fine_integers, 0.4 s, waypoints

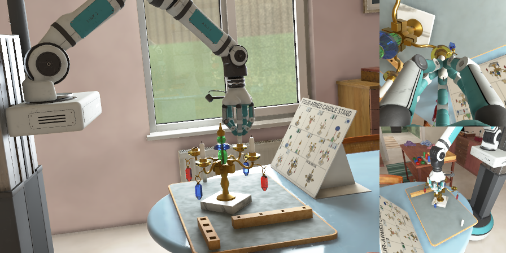R 617 200 239, -1 -3 -100, 96 27 -2, 10, tips 0 -12 145, 11 -3 146, 7 11 146, -8 11 146, -12 -4 146. Base. Camera 434 -1369 543, 1 99 -17, 100 -3 -9
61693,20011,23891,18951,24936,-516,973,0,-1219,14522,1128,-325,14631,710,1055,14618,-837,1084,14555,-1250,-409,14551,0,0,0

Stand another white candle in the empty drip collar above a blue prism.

61424,19836,21407,18990,25007,-1034,0,0,-169,13972,-771,275,13431,-290,-395,13568,163,-266,13605,400,141,13601,3,-18,0
